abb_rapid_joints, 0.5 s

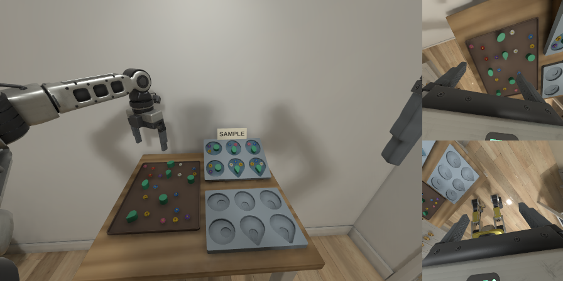R joints 141 37 -102 102 -47 101 -115, 344 -138 334, 0 0 -100, 0 -100 0, 110. L joints 115 67 -110 82 99 -94 13, 458 443 151, 1 0 -100, 0 -100 0, 110. Torso joints 330. Base. Camera 121 40 430, 78 39 -49, 44 -90 0
T_ROB_R: MoveAbsJ [140.5,37.0,-101.7,101.9,-47.0,101.0,-115.0], vmax, fine, tool0;
T_ROB_R: g_MoveTo 110.0;
T_ROB_L: MoveAbsJ [114.7,67.2,-109.6,81.5,98.8,-94.3,13.1], vmax, fine, tool0;
T_ROB_L: g_MoveTo 110.0;
Set_torso [330.3];
Set_base [0.0,0.0,0.0];

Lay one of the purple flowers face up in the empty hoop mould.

T_ROB_R: MoveAbsJ [140.5,37.0,-101.7,101.9,-47.0,100.9,-115.0], vmax, fine, tool0;
T_ROB_L: MoveAbsJ [110.9,67.6,-110.0,81.9,98.0,-90.7,12.9], vmax, fine, tool0;
T_ROB_L: g_MoveTo 65.4;
Set_base [0.1,0.0,0.0];
